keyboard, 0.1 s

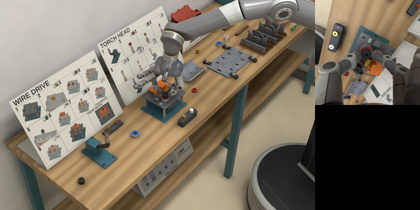R 36 1229 1432, -10 99 3, -96 -11 28, 29, tips 0 -27 176, 30 118 163, 0 25 178, -30 123 159. Base. Camera 2221, 0 68 74, 100 0 0

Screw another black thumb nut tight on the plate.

> d1 q11 x1
